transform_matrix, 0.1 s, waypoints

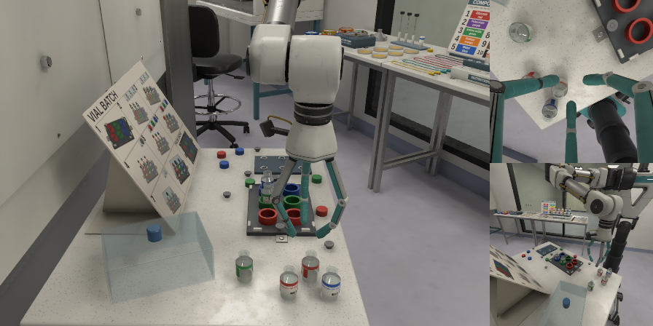R 417 -180 91, 0 -1 -100, -99 -16 0, 39, tips 0 -26 199, 22 13 199, -23 13 200. Base. Camera 709 395 536, -27 -85 -45, -95 31 -1
matrix: 0.161 -0.987 0.004 0.417 -0.987 -0.161 -0.006 -0.180 0.007 -0.003 -1.000 0.091; gripper: 0.039; thumb: 0.000 -0.026 0.199; index: 0.022 0.013 0.199; middle: -0.023 0.013 0.200
base: 0.000 0.000 0.000

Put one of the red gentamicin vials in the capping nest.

matrix: 0.165 -0.986 0.005 0.419 -0.986 -0.165 0.001 -0.147 0.000 -0.006 -1.000 0.082; thumb: 0.000 -0.025 0.199; index: 0.022 0.012 0.200; middle: -0.022 0.012 0.200
